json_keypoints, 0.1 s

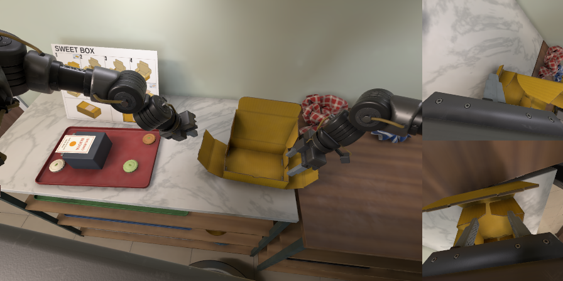R 522 -182 73, -2 36 -93, -100 -2 1, 64. L 552 158 118, 43 -36 -83, 20 -86 48, 0. Base. Head 11 53. Camera 122 15 670, 59 11 -80, 19 -98 0
{"right": {"points": [524.3, -225.2, 184.7, 563.8, -181.2, 72.2, 480.1, -182.7, 73.4]}, "left": {"points": [500.2, 202.0, 217.1, 553.8, 149.8, 122.8, 549.9, 167.0, 113.2]}, "base": [0.0, 0.0, 0.000], "head": [0.190, 0.923]}

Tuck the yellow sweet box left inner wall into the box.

{"right": {"points": [524.5, -225.5, 179.6, 563.5, -181.9, 66.7, 479.8, -183.3, 68.3]}, "left": {"points": [494.5, 196.7, 165.4, 560.8, 139.9, 82.5, 560.5, 157.4, 72.8]}, "base": [-0.1, 0.0, 0.000]}
